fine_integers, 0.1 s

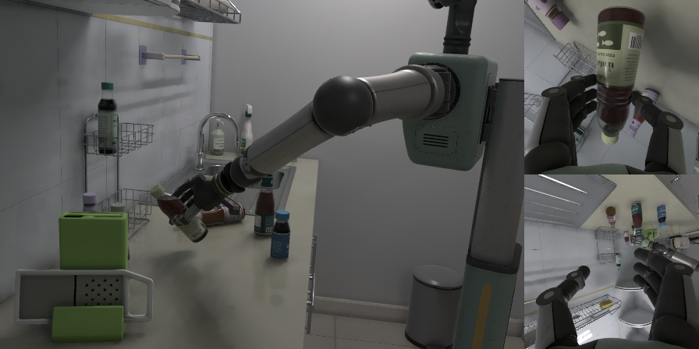R 447 -260 321, 41 79 -45, -88 48 3, 66, tips 0 -42 145, 23 41 146, 0 41 147, -23 42 146. L 590 419 120, 82 -1 -57, -31 82 -48, 46, tips 0 36 145, 23 -28 147, 0 -28 146, -23 -28 146. Base. Camera -161 1384 502, 46 -86 -22, -87 -49 6
44657,-26006,32095,-10638,18301,6938,6567,0,-4246,14481,2303,4080,14632,0,4091,14661,-2303,4151,14635,58991,41891,12007,-6504,20977,-3613,4616,0,3595,14481,2303,-2768,14692,0,-2791,14649,-2303,-2782,14645,0,0,0

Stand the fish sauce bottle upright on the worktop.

44653,-26040,32077,-10636,18288,6930,6612,0,-4318,14484,2303,4111,14635,0,4091,14663,-2303,4147,14647,57729,41145,13060,-4314,19853,-3184,3113,0,1561,14001,2303,-1551,14352,0,-1909,14459,-2303,-1745,14402,15,6,2
